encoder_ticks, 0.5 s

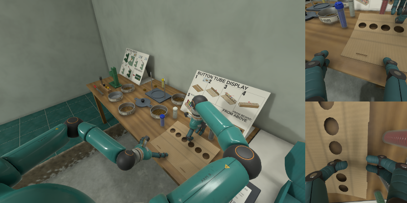R joints 99 79 -66 79 92 -89 64, 590 -394 28, 2 -2 -100, 76 -64 3, 39, tips 0 -27 130, 12 29 132, -12 29 132. L joints 113 17 -85 106 -153 89 1, 491 -179 22, 76 -28 -59, -42 -90 -10, 126, tips 0 76 145, 12 -74 147, -12 -74 147. Torso joints 350. Base. Camera 29 -306 646, 80 20 -57, 20 -98 -6
3178,2947,1299,2947,3099,1039,2775,39,0,-27,130,12,29,132,-12,29,132,3338,2241,1081,3253,303,3056,2060,126,0,76,145,12,-74,147,-12,-74,147,350,0,0,2048

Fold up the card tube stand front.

3199,3018,1309,3165,2998,1048,2931,21,0,-27,130,12,18,127,-12,18,127,3344,2218,1062,3224,316,3069,2040,126,0,75,145,12,-74,147,-12,-74,147,349,0,0,2048
